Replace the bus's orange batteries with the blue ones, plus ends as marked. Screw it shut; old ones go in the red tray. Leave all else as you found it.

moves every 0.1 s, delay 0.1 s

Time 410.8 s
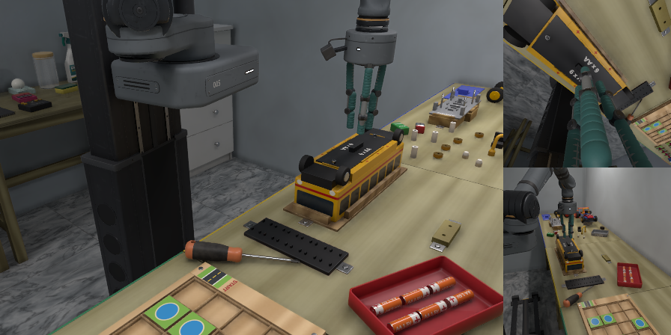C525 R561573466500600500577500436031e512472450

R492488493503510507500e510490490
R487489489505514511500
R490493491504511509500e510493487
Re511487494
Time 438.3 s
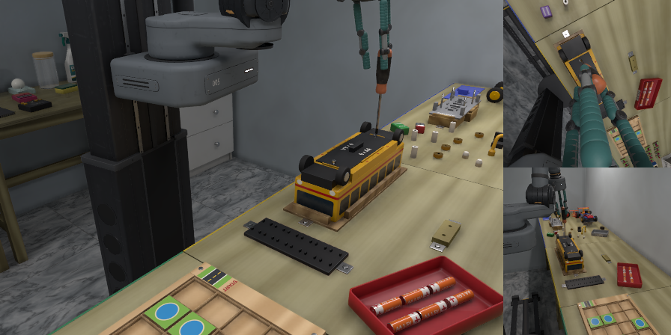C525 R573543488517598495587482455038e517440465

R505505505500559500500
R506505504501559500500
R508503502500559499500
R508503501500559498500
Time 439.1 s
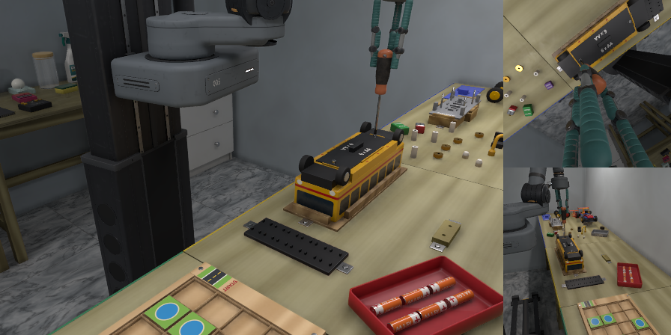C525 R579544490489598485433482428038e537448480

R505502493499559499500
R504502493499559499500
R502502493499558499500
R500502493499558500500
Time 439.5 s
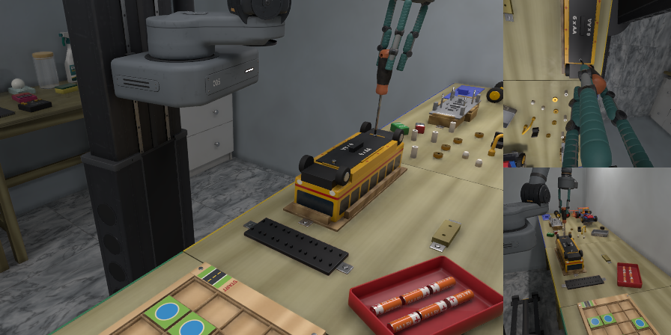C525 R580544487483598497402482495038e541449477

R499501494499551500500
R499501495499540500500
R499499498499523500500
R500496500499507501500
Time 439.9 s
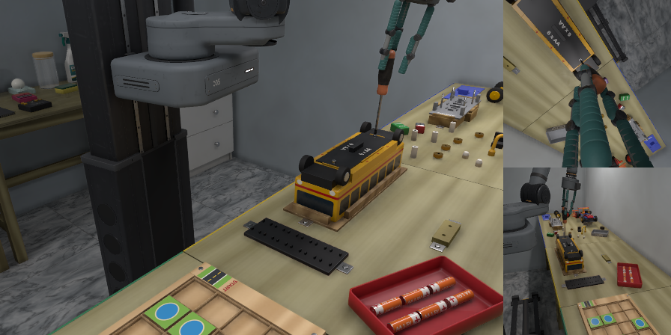C525 R580544484485598508421483559038e538447471

R501494502499491500500
R501495503500479500500
R501497504500465500500
R500499506501452500500
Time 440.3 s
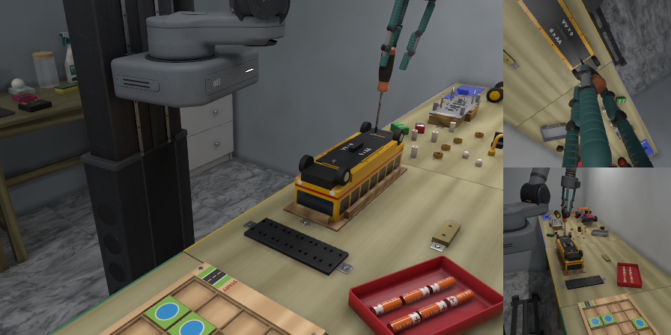C525 R580542486483598503408483534038e540448473

R500500507501445500500
R498500507500443500500
R496500506500442500500
R495499506501442500500
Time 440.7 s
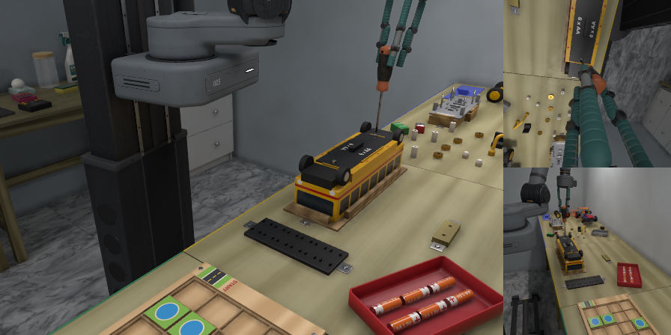C525 R580542488485598490408483464038e539448478

R494499504501442501500
R494500502500443501500
R493500501500443500500
R493499500501443500500
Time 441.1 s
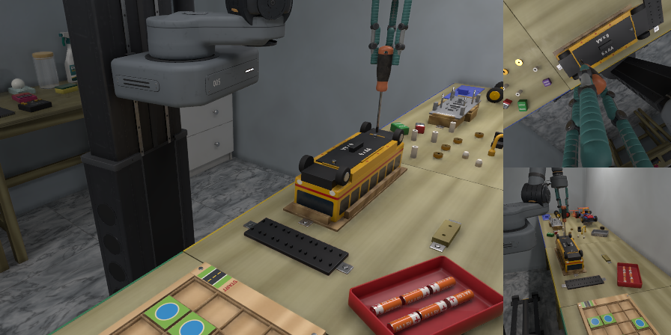C525 R577542490498598482468483407038e533446480

R492499499501443501500
R493500497500443501500
R494500495500442501500
R495500494500442501500
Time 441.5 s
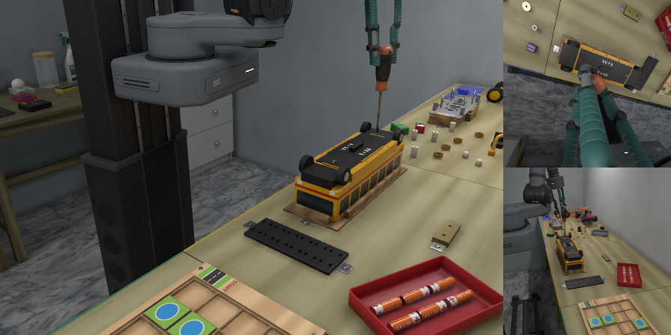C525 R574542489514598488559482421038e520441471

R496500493500443501500
R498500493500443501500
R500499494500443501500
R501500493500445501500
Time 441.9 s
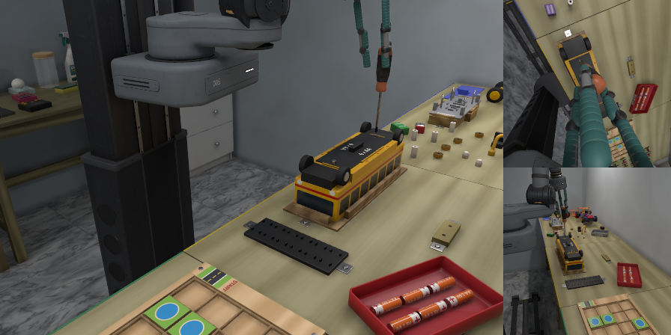C525 R573542486518598502598482492038e515440461

R502500494501447500500
R504500495501447500500e508507480
R504500495500450500500e511509484
R503500496500458500500
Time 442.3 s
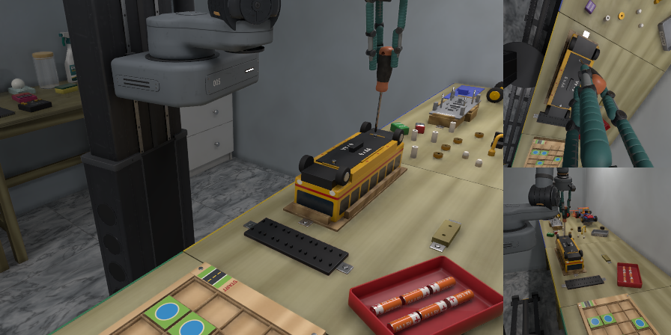C525 R574542484511598513576483563038e519443453

R503499498501470499500
R502500500500484499500
hold
hold
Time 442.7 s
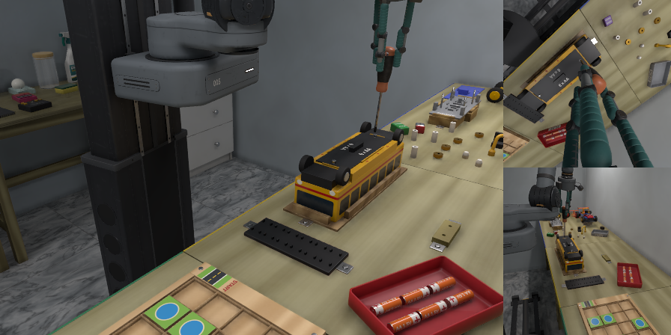C525 R575542483507598516555482581038e521444452

R500499500
hold
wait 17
R499502501499500500500
R499504502498500500500
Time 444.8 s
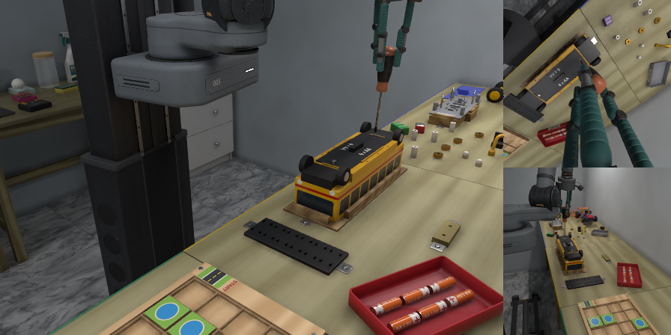C525 R575542483508598516556482581038e520444452

R499505502
R499504501499502499500
R498503500500512500500
R498502501500525500500
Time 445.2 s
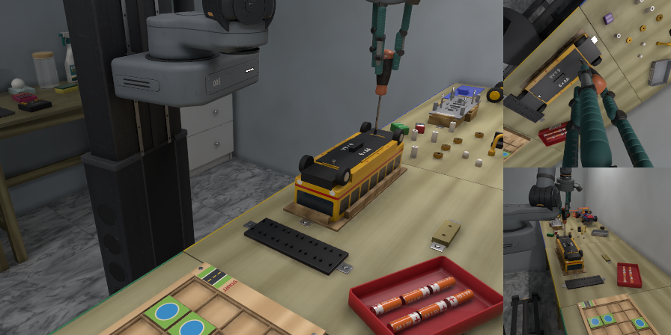C525 R574544484509599514561483577038e520444454

R497502503499539500500
R497502505499550501500e493492517
R498502505500555501500
R499501506499556501500
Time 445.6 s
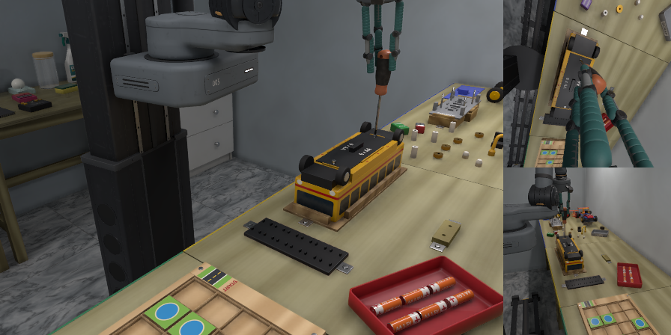C525 R573544486516599505596483521038e517441459

R500502506500556501500
R501502505501558500500
R502501505501559500500
R503501506500559500500
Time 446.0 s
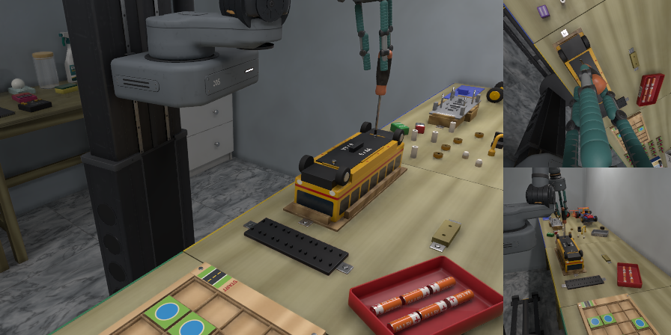C525 R574544488514599491580483442038e520441468

R504501505500559500500
R505501503500559500500
R506501501501559500500
R506501500501559499500
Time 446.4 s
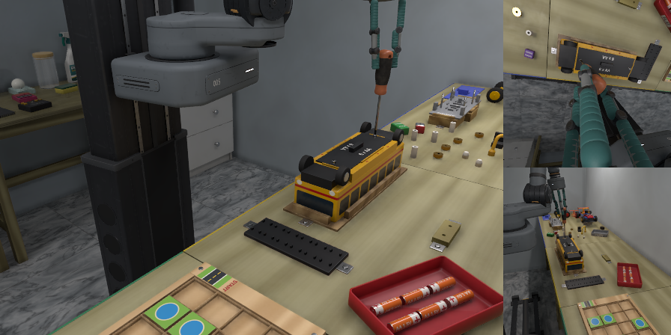C525 R576544490502599483506483402038e529444477

R506501500500558499500
R506501499500559499500
R505501497500559499500
R505501496501558499500
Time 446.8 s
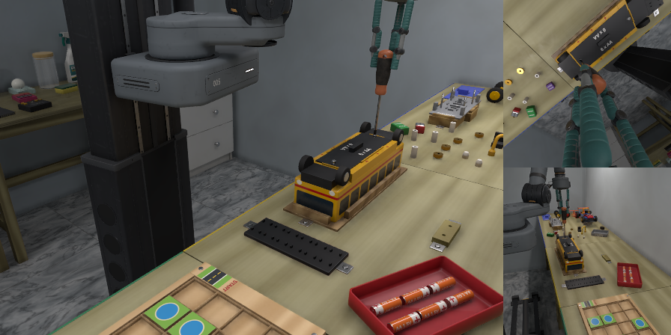C525 R578544489490599486437483425038e536447479

R504501495500558499500
R503501495500559499500
R501501495500559499500
R500501495500557499500
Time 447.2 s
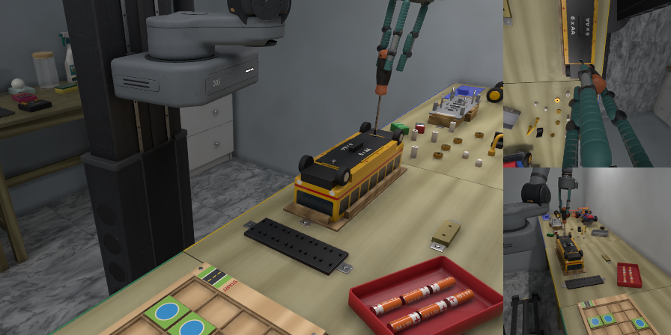C525 R580544486483599498401483500038e540449475

R500501496500548499500
R500501497500537500500
R501499499500520500500
R501496501500504499500
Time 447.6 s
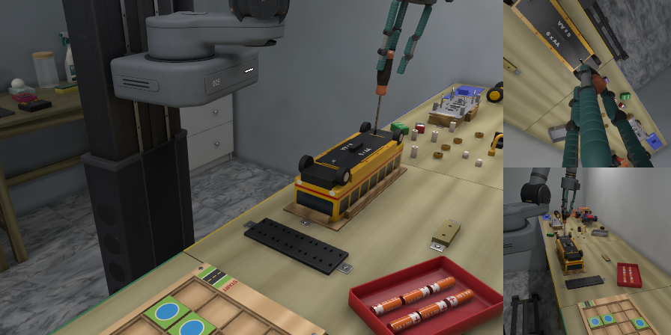C525 R579544484486599508422483560038e537447471

R501493502500489499500
R501494503501476499500
R501497504500462500500
R502499505500450500500
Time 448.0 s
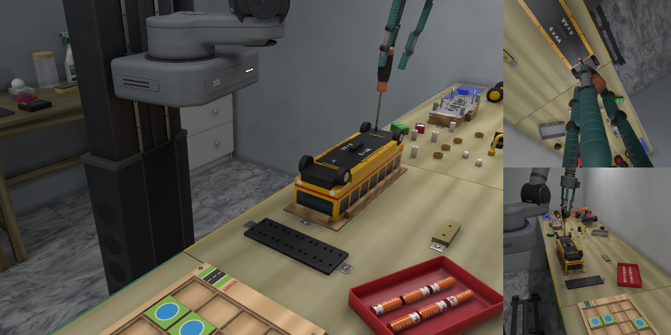C525 R579542486485599504406484531038e538447472

R501500507500444500500
R498500507501443500500
R496500505501442500500
R496499504501442501500
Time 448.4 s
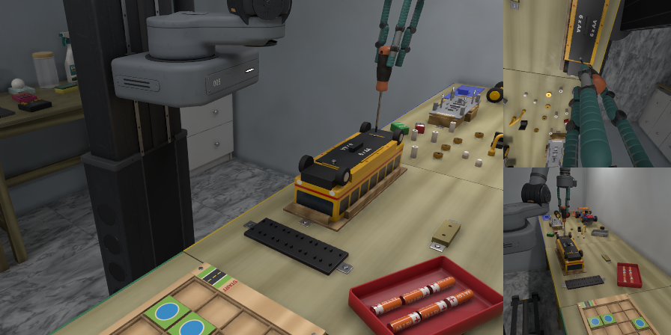C525 R579542488486599492410485460038e538448476

R495499504500442501500
R494500503500442500500
R494500501500443500500
R493499500501443501500
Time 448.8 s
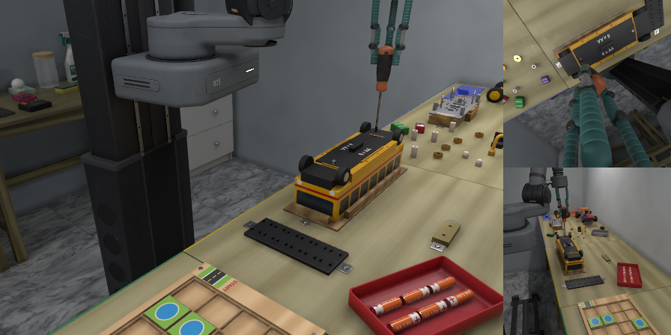C525 R577542490498599484473484405038e532446478

R493500498501443501500
R494500497500442501500
R495499496500443501500
R495499496500443501500
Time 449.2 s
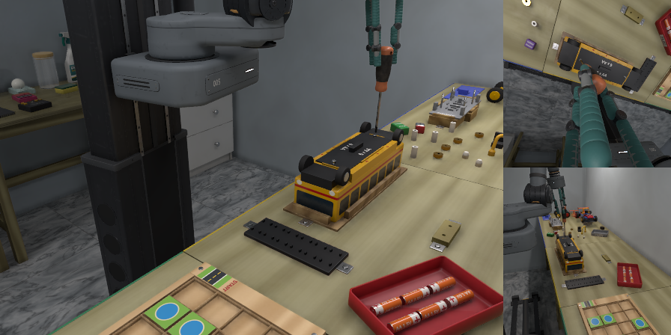C525 R574542489512599488562483423038e521442471

R496500494501442501500
R498500493500442501500
R499500493500443501500
R500500494500444501500
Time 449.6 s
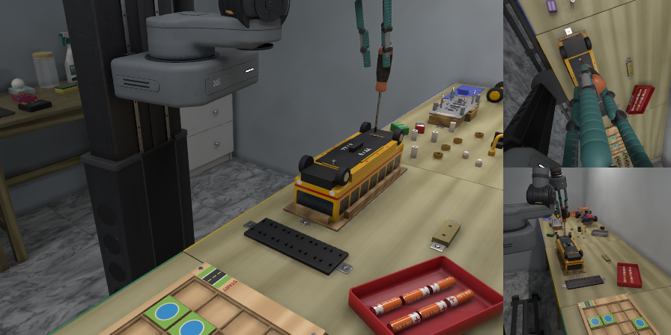C525 R573542486517599499598484487038e517440464

R502500495501445500500
R504500495501444500500
R504500495500451500500
R503500497500462500500
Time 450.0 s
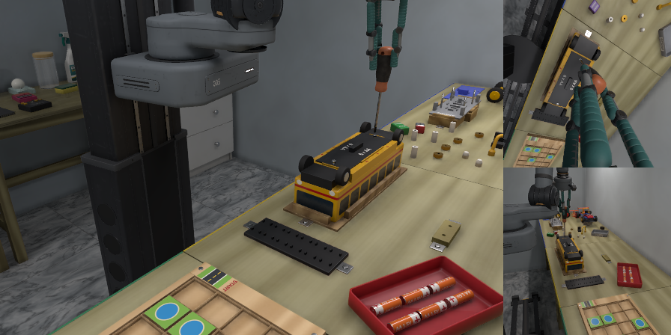C525 R574542484511599511577484562038e518441456

R502500499500476499500
R501499500500490499500
hold
hold
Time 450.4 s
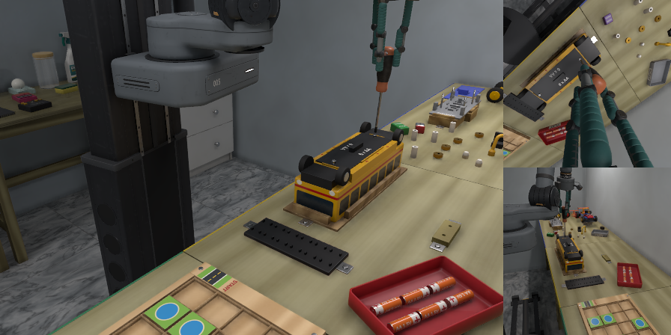C525 R575542484508599514556484581038e520443455

hold
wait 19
R499502500501499500500
R499504499502499500500
R500505498502500500500
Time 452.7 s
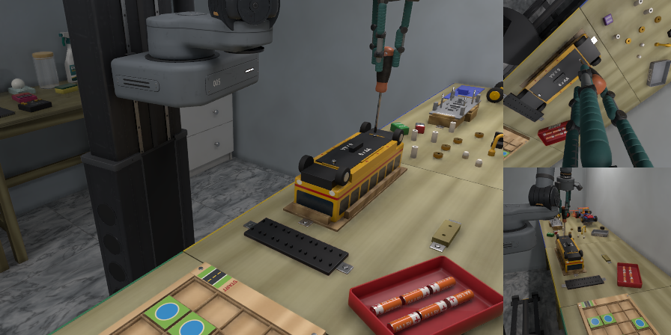C525 R575543484508598515555483582038e520443454

R500505499501502501500
R498504500500512501500
R497504502499525500500
R496504504499538501500
